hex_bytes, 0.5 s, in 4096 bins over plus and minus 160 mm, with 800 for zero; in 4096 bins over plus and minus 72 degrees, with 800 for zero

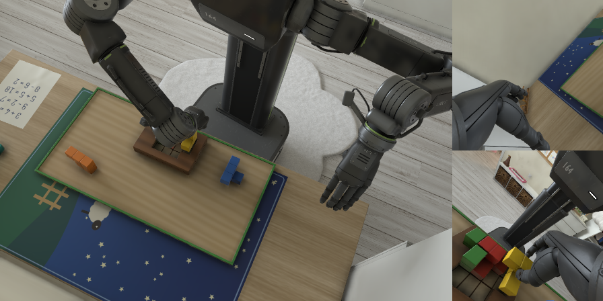R -33 900 501, 0 100 0, 42 0 91, 12, tips 13 21 104, 13 54 105, 6 37 53, -9 35 47, -18 35 43. L 269 695 282, 0 100 0, 53 0 85, 81, tips 13 10 103, 18 -89 104, 3 -90 105, -11 -90 102, -24 -88 86. Base. Camera 1006, 6 90 44, 100 -7 0

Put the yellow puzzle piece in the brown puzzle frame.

8008008048037FA807FFF80F7FB80A7F1808809800800800800800800800800800800800800800800800000800800800800800800800800800800800800800800800800800800
